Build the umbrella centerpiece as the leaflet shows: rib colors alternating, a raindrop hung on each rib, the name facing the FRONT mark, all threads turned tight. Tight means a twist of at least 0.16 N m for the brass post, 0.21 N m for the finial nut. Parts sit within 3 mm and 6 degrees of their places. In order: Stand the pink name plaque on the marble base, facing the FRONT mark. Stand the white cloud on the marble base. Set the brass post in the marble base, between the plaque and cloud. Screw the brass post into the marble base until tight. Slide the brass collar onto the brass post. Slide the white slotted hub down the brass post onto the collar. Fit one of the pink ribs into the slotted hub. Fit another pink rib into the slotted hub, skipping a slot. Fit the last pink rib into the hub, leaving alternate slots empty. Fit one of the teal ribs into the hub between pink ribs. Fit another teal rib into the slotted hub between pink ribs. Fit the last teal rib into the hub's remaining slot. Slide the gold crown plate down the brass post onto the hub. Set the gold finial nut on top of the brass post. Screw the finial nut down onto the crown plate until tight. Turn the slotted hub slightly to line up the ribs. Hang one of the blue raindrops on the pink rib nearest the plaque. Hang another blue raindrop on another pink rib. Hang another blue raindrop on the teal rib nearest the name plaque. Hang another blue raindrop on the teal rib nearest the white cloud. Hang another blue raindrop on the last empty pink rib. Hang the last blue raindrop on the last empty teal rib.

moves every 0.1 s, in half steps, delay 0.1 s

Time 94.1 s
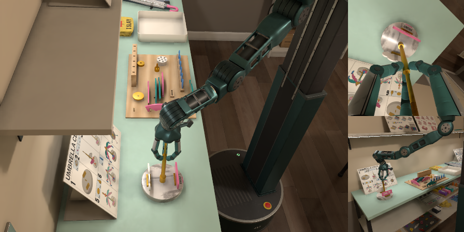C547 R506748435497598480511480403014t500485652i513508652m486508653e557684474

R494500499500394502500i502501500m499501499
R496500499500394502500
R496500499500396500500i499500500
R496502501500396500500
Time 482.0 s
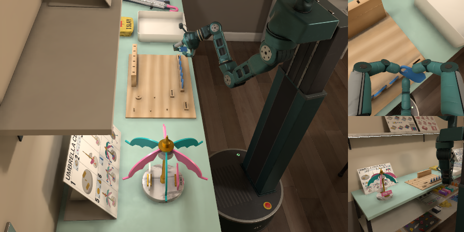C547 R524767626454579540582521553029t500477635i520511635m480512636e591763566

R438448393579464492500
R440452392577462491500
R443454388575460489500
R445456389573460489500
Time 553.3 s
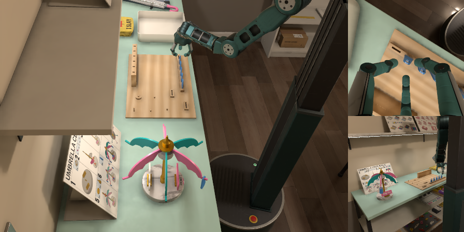C547 R526771628498598521505521402042t500471652i526515653m475514652e578707556

R499532504494498496500
R499542504
R500542500
R499538498
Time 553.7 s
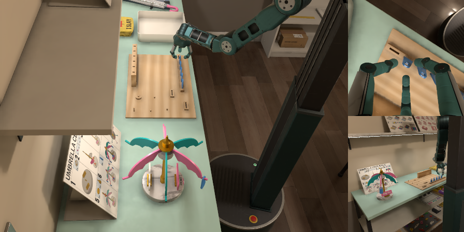C547 R526776628500598519506518402042t500471652i526515653m475514652e575705559

R501534497
R500528500
R500524500
R500514500
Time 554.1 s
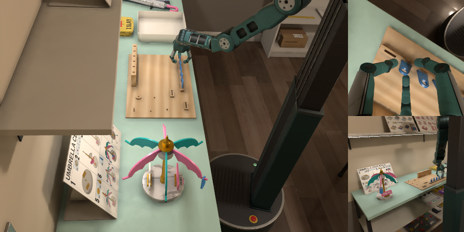C547 R526783628500598519506518402042t500471652i526515653m475514652e573703561

hold
hold
hold
hold
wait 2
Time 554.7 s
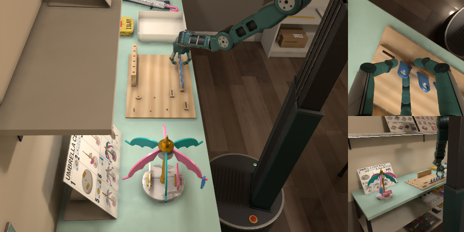C547 R526785628500598519506519402042t500471652i526515653m475514652e572702562

R502500499
hold
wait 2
Rt500502500i497498499m502499500
Rt500504500i495497499m504498500
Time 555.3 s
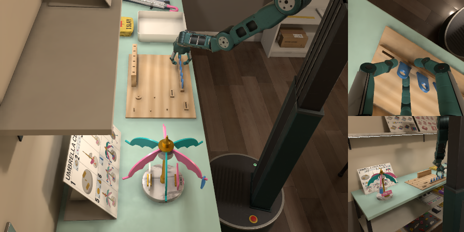C547 R527785628500598519506519402042t500471652i526515653m475514652e572702561

Rt500504500
Rt500504500i496498500m504498500
Rt500504500i496498500m504498500
Rt500504500m504498500
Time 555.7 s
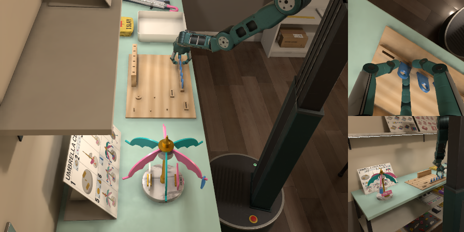C547 R526785628500598519506519402032t500476652i521512652m479512652e572702561

Rt500502500i496498500m504498500
Rt500499500i496498500m504498500
Ri496498500m504498500
Ri496498500m504498500
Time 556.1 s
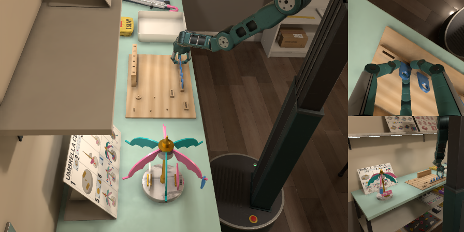C547 R526785628500598519506519402024t500477652i517510652m483510652e572702561

Ri496498500m504497500
Ri496498500m504497500
Ri496498500m505497500
Ri496498500m505497500
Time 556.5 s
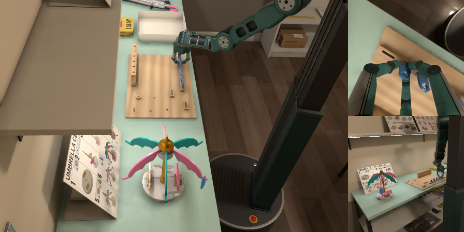C547 R526785628500598519506519402018t500476652i512507652m488507653e572702561

Ri496498500m505497500
Ri496497500m505497500
Rt500501500i498499499m503499499
Rt500505498i494497496m506496495
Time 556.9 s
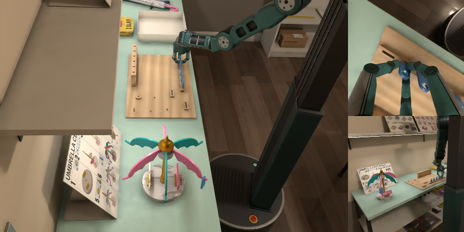C547 R526785628500598519506519402014t500476652i510506653m491505654e572702561

R500500500t500508497i491495494m509495493
R500490500
R500478500t500504498i494496496m507496496
R500462500t500504499
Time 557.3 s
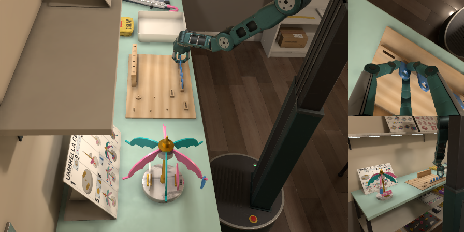C547 R526784628500598519506518402011t500478652i509505652m492505652e572702561

R499452498
R499454498
R499468498
R500484500
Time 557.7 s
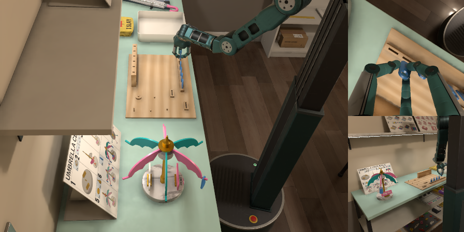C547 R526775628500598519506519402011t500478652i509505652m492505652e576705558

hold
R500500500
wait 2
Rt500504498i493497497m507497497
R501492497
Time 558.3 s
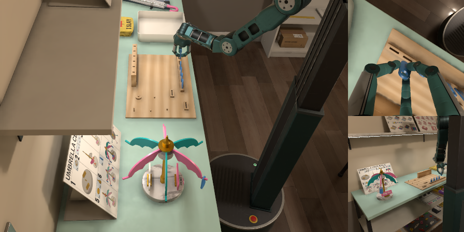C547 R526774628500598519506519402011t500478652i509505652m492505652e576706558

R504480494
R505456485500498500500
R507428472500496500500
R503404454500492500500i492497496m507497496
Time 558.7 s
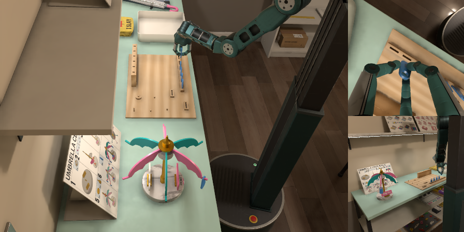C547 R527770627500598519507519402011t500478652i509505652m492505653e578707556

R495394438499488498500t500505498i491497496m508497496
R482396426499482498500t500506498i491496495m509496495
R472404417499476498500i490496495m510496495
R462416407499472496500i490496495m510496495
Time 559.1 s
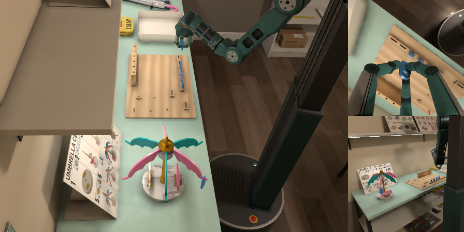C547 R526749615498598519515519403011t500478652i509505652m492505652e581711549

R457426401499470496500i490496495m510496495
R455436393499466496500i490496495m510496495
R455446387499464498500i490496495m510497495
R457454382499462498500i490497495m510497495
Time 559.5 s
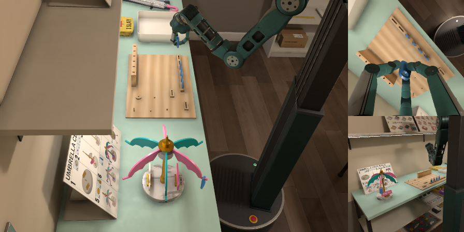C547 R518733595496598519535519408011t500478652i509505652m492505652e579712543

R460460378499460496500i490497495m510497495
R464466377499460496500i490497495m510497495
R468472376499458498500i490497495m510497495
R473478374499458498500i490497495m510497495
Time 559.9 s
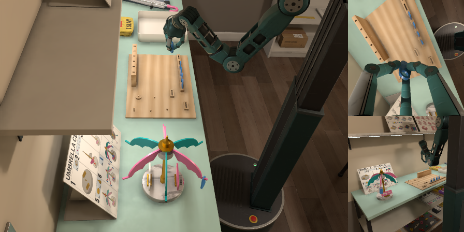C547 R510725571493598518559519421011t500478652i509505652m492505652e576711535

R481482371499458496500i490497495m510497495
R488484368499458498500i490497495m510497495
R495488368499456498500i490497495m510497495
R502494370499456498500i490497495m510497495
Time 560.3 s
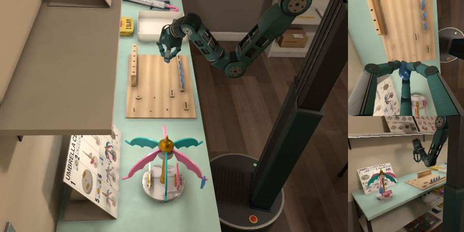C547 R506721545489598516580518442011t500478652i509505652m492505652e575712526

R508500369499456498500i490497495m510497495
R512512370501456497500i490497495m510497495
R516524373501456497500i490497495m510497495
R516540379499458498500i489497495m510497495
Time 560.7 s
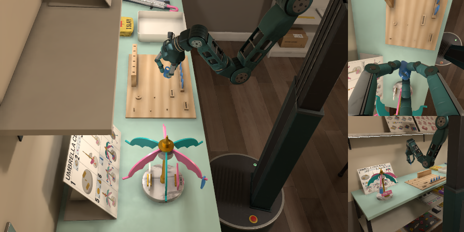C547 R507721518486598513594517470011t500478652i509505652m492505652e578712518

R512560387499462498500i489497495m510497495
R504580401499468498500i489497495m510497495
R498598418500474500500i489497495m510497495
R488604436498482501500i489497495m510497495
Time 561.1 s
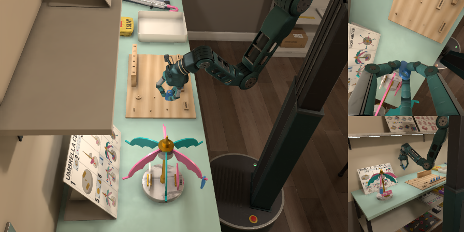C547 R509732494485598510599516496011t500478652i509505652m492505652e585714513

R480602456498490501500i489497495m510497495
R480582469498494501500i489497495m510497495
R485554478i489497494m510497494
R492526484i489497494m511497494
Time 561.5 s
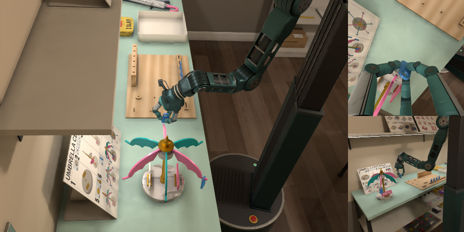C547 R506752484484598509599515506011t500478652i509505652m492505652e587715512

R495510493t500504498i490498495m509498496
R499502498t500503499i492499497m508499497
Ri492499497m508498497
Ri492499496m508498496
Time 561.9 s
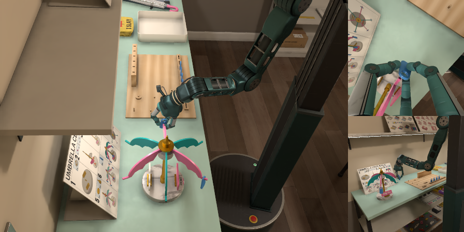C547 R505755481484598509599516506011t500478652i509505652m492505653e587715512

R499502498499500498500i492499496m508498496
R497502491496500495500i492499496m508498496
R497502486496500495500i492499496m508498496
R498504484499500496500i492499496m508498496
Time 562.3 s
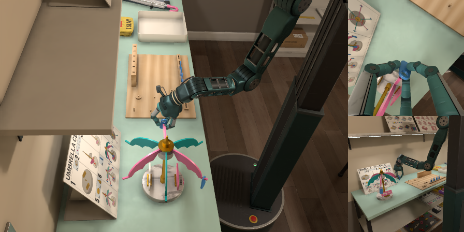C547 R505756480485599507599514506011t500478652i509505652m492505653e586714511

R500504483i492499496m508498496
R500504483i492499496m508498496
R502504482i492499496m508499496
R501504480i492499496m508499496
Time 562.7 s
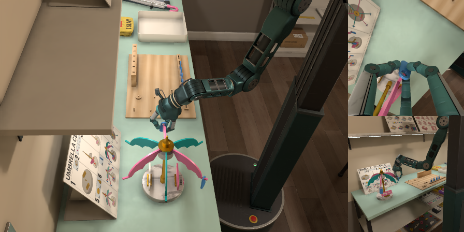C547 R505757477487599507599513506011t500478652i509505652m492505652e585713510

R501506485i492499497m507499497
R499508492i492499497m508499497
R499506498i492499497m508499497
Ri492499496m508498496
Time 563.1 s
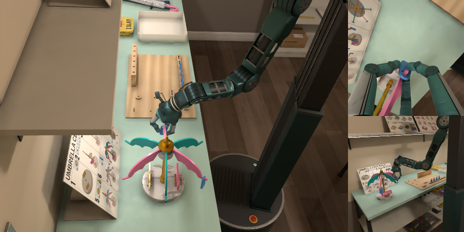C547 R505758474487599507599513506011t500478652i509505652m492505652e584713508

Ri492499496m508498496
Ri492499496m508498496
Ri492499497m508499497
Rt500497499i502501500m498501500
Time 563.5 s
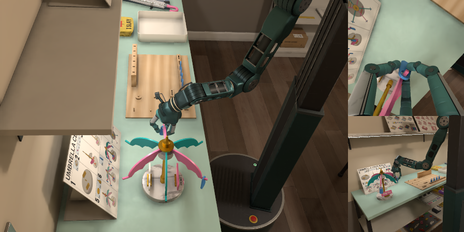C547 R505758474487599507599513506011t500478652i509505652m492505652e584713508

hold
Ri502501500m498501500
Rt500495500i502501500m498501500
Rt500497501i502501500m498501500
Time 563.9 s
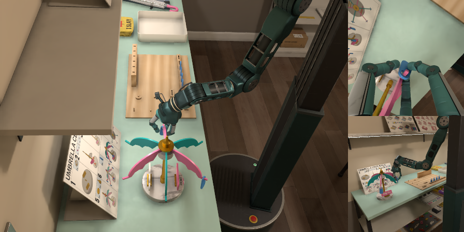C547 R505758474487599507599513506016t500475651i511506652m490506653e584713508

Rt500497501i502501500m498501500
Ri502501500m498501500
Ri502501500m498501500
Rt500499501i502501500m498501500
Ri502501500m498501500
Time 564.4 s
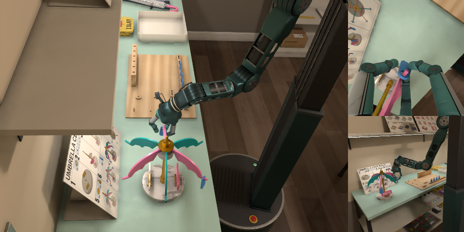C547 R505758474487599507599513506022t500472652i514508652m487507653e584713508

Ri502501500m498501500
Ri502501500m498501500
Ri502501500m498501500
R500492500t500501500i509505501m490506500
R499478498t500500499i509505501m490506500
R501456497m491505500
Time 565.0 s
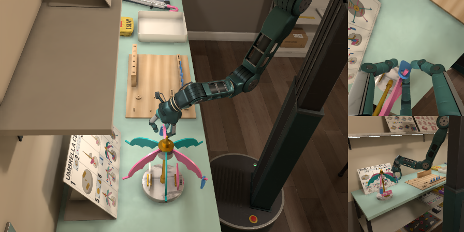C547 R505757474487599507599513506032t500471653i520511652m481511653e584713508

R502434495t500499500
R509430514500504500500
R523442547500510500500
R525466587500522500500
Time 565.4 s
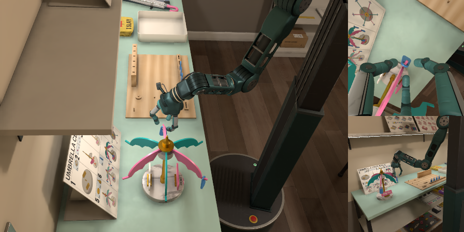C547 R506745475486599507599513504042t500470653i525514653m475515653e583712507

R511490617498532501500
R493510634498540501500
R486520637501544502500
R485524633501544502500
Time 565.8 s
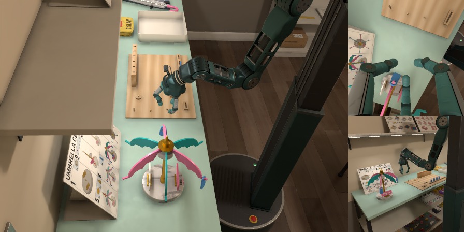C547 R508743499487599508597514481042t500470653i525514653m475515653e587715515

R488526632501544502500
R493526632501544504500
R500526634501544504500
R507526636501544504500
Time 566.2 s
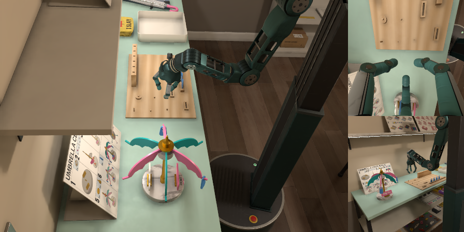C547 R506748526489599512586515452042t500470653i525514653m475515653e588716522

R512528634501546504500
R518528632501546504500
R526528629501544504500
R532528629503542503500
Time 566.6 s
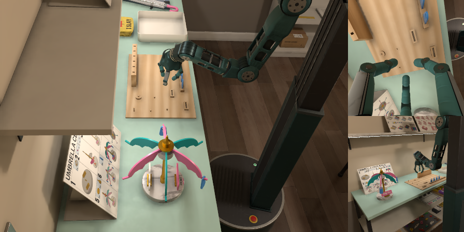C547 R509754554491599514567517427042t500470653i525514653m475515653e589717528

R540530628503544503500
R544532627503544503500
R549532623501542504500
R551532622503542503500
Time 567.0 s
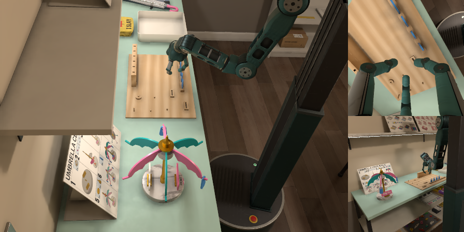C547 R517760580494598517541518411042t500470653i525515653m475515653e590717533

R551534622503542503500
R543534618503538501500
R532534612503532501500
R514530593503524501500
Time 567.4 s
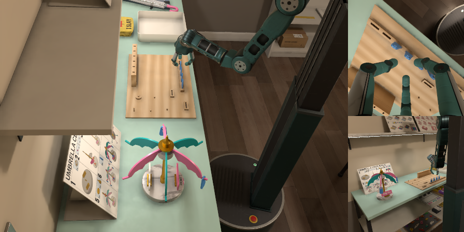C547 R527767604497598519515519403042t500470653i525515653m475515653e588715541

R497522563
R488512532502504499500
R491504512
hold
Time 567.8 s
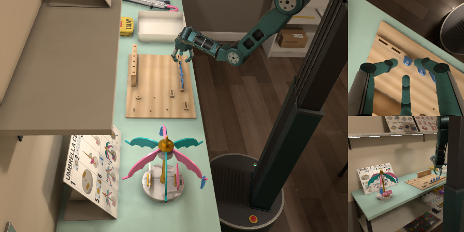C547 R527771616499598520506520402042t500470653i525515653m475515653e582712548

hold
hold
R499516498
R497532497498498501500
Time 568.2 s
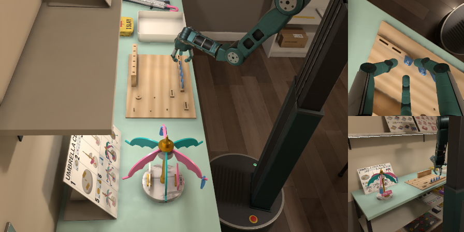C547 R527771616499598520507520402042t500470653i525515653m475515653e582711549

R499540496497498499500
R499538498
R499536498
R500532500
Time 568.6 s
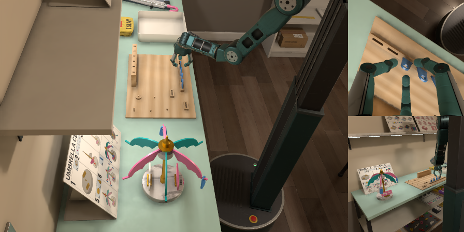C547 R527779615499598519508519402042t500470653i525515653m475515653e581711549

R500528500
R502524499
R500514500
R500504500
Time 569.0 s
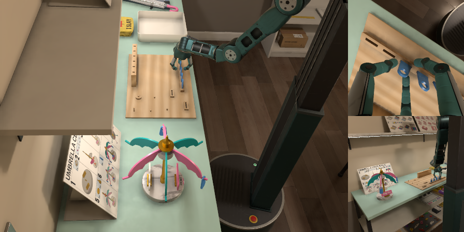C547 R527785615499598519508519402042t500470653i525515653m475515653e579710551

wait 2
Rt500503500i497498500m503498500
Rt500505500i495497500m505497500
Rt500505500
Rt500505500i495497500m505497500
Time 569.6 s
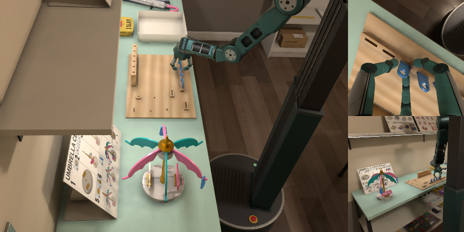C547 R527785615499598519508519402037t500473653i523513653m477513653e579710551

Rt500505500i495497500m505497500
Rt500503500i495497500m505497500
Rt500500499i494497500m505497500
Rt500498500i494497500m505497500
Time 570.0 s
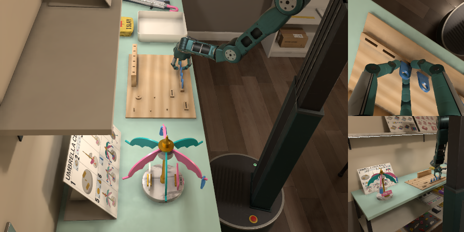C547 R527785616499598519508519402025t500478653i517510653m482510653e579710551

Rt500499500i494497500m505497500
Ri494497499m505497500
Ri494497499m505497500
Ri494497500m505497500
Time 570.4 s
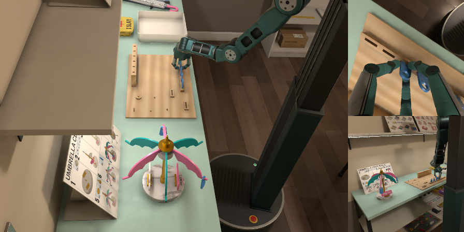C547 R527785615499598519508519402017t500476653i511506653m488507653e579710551

Ri497498500m505497500
Rt500504498i496498497m505497497
Rt500507497i492495494m508495494
Rt500509497i490494493m510494493
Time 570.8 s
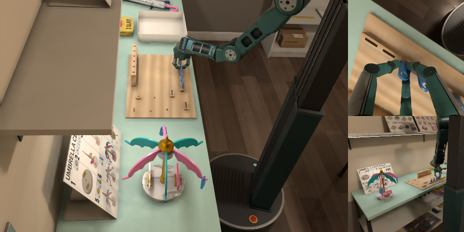C547 R527785615499598519508519402013t500477653i509505654m491505654e579710551

hold
R500490500t500507498
R499478498
R499462498
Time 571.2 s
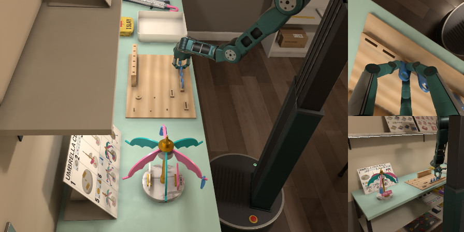C547 R527785616499598519508519402010t500479652i508505652m491505653e579710551

R499452498
R500454500
R500468500
R500484500
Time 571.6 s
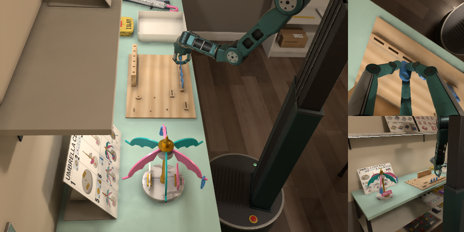C547 R527776615499598519508519402010t500480652i508505652m491505653e581711549

hold
R500500500i490496494m510496494
Ri490496494m510496494
Ri490496494m510496494
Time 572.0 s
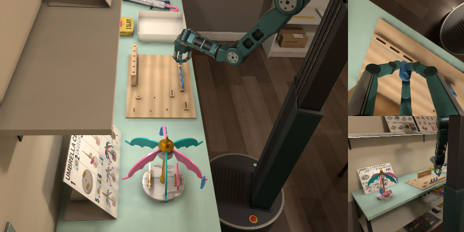C547 R527774615499598519508519402010t500480652i508505652m491505652e582711549

R500498500i490496495m510496495
Ri490496495m510496495e502512499
Ri490496495m510497495e502522499
Ri490497495m511497495e504530499
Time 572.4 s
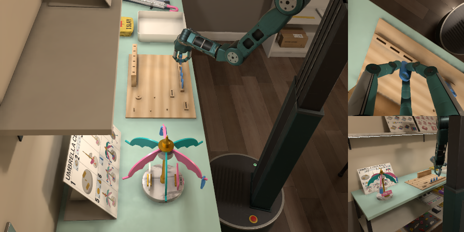C547 R527774615499598519507519402010t500480652i508505652m491505652e582712549

Ri489497495m511497495e502534499
Ri489497495m511497495e502538499
Ri489497494m511497494e500542500
Ri489497494m511497494e498542501
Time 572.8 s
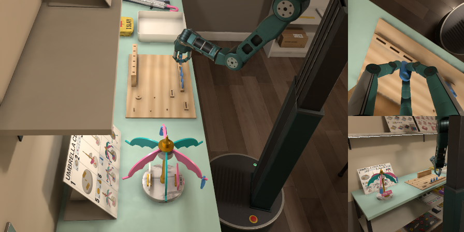C547 R527774615499598519508519402010t500480652i508505652m491505652e582719548

Ri489497494m511497494e499542503
Ri490497495m511497495e497540503
Ri489497495m511497495e497536503
Ri489497495m511497495e495530504
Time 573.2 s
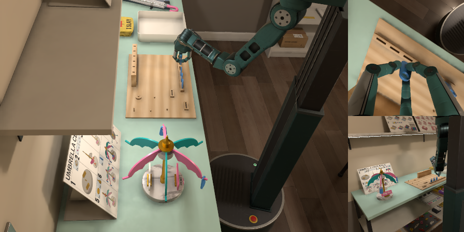C547 R527774615499598519507519402010t500480652i508505652m491505652e582727548

Ri489497494m511497494e497524503
R501502502i489497494m511497494e497518503
Ri489497494m511497494e499512503
Ri489498495m511498495
